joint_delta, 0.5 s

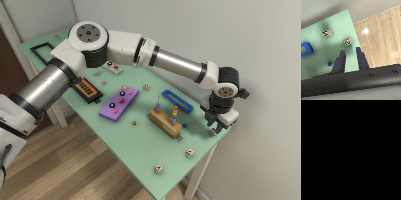R joints 0 106 109 81 78 69 -49, 740 -380 66, 14 -7 -99, -48 -88 -1, 27. Torso joints 602. Base. Camera 251 -358 629, 64 30 -71, 43 -90 1

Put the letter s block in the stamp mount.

R524486521459510495425500
